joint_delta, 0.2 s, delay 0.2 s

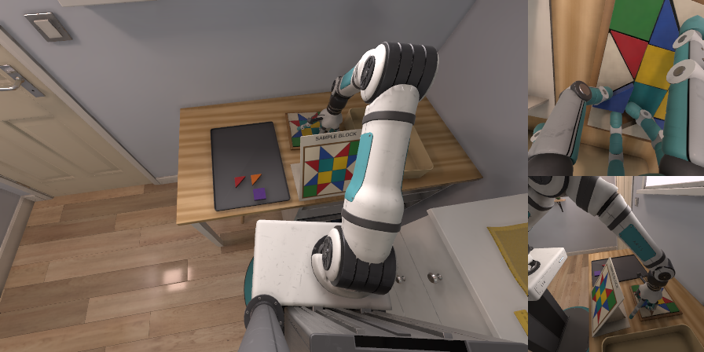R joints 7 49 89 5 48 21, 627 -56 37, -9 7 -99, 85 -52 -11, 27, tips 0 -21 147, 106 -35 135, 13 18 147, -12 17 147, -107 -35 134. Torso joints 672. Base. Camera 7 189 818, 46 2 -89, 4 -100 0

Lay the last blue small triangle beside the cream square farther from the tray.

R496494512484476516497t500502499i503499497m499499499r501499499l500500500
